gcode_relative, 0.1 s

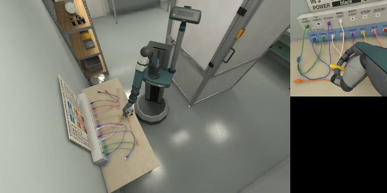R 592 -72 149, 57 46 -68, 46 -86 -21, 2, tips 18 34 106, 19 57 108, 7 45 62. Base. Camera 1023 222 1283, -51 -17 -84, -32 95 1

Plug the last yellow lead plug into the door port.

G91 G1 X-0.1 Y-13.7 Z6.1 A2.0 B0.5 C-3.1 S0.0
M100 (thumb) -0.4 -1.5 0.5
M100 (index) -0.9 1.0 0.4
